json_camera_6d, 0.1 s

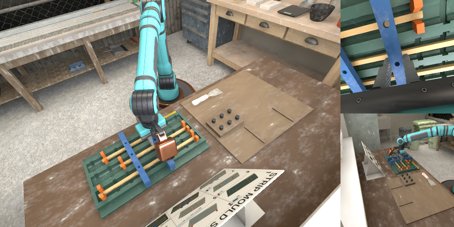R -66 114 752, 9 67 74, 84 -45 31, 24. Base. Camera 695, -9 -67 -74
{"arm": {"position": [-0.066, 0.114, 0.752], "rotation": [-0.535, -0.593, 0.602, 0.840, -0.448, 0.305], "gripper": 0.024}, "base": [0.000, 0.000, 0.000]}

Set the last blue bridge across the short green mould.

{"arm": {"position": [-0.064, 0.120, 0.760], "rotation": [-0.535, -0.593, 0.602, 0.840, -0.448, 0.306], "gripper": 0.000}, "base": [0.000, 0.000, 0.000]}
